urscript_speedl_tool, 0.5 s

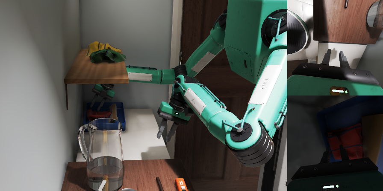R -244 559 1586, -46 88 -5, 88 47 9, 30. L 88 490 1076, -35 94 -4, -93 -35 -10, 28. Base. Camera 618, 1 30 96, 100 -2 0

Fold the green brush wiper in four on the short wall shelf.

speedl(in_tool([-0.003, -0.004, -0.042, 0.19, 0.00, 0.00]), a=5) # right
rq_move(185) # right
speedl(in_tool([0.000, 0.000, 0.000, 0.00, 0.00, 0.00]), a=5) # left
rq_move(189) # left
set_base([0.000, 0.000, 0.000])
